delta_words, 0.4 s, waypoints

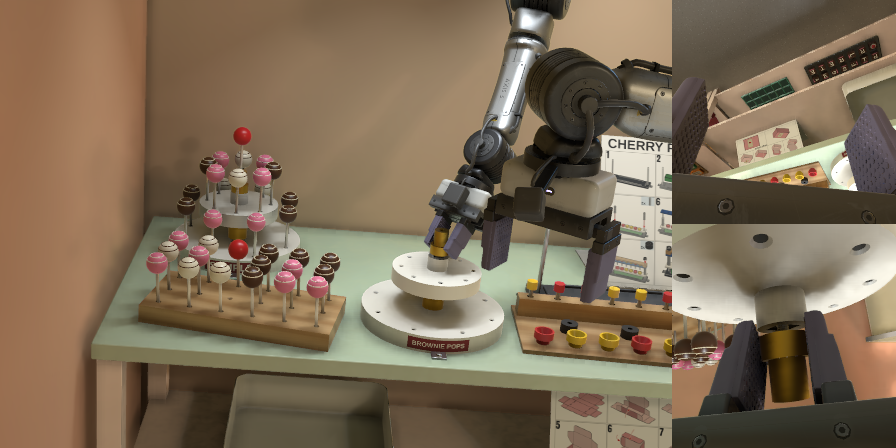R 225 588 1549, -42 77 -47, 75 0 -67, 29. L 230 358 899, 0 100 0, -80 0 60, 94. Base. Camera 724, 3 34 94, 100 -8 0

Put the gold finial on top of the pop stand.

R tipaway 0 open 17 L right 0
